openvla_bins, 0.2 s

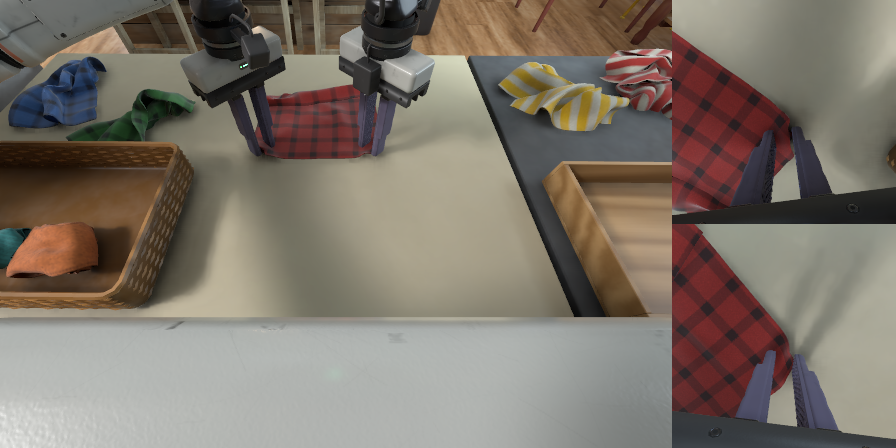R 65 -149 493, 0 50 86, 70 62 -36, 21. L -137 -149 493, 0 50 86, -71 61 -36, 21. Base. Head 0 60. Camera 1145, 0 -50 -87

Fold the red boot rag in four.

127 127 128 128 128 128 38 129 127 128 128 128 128 37 128 128 128 128 128
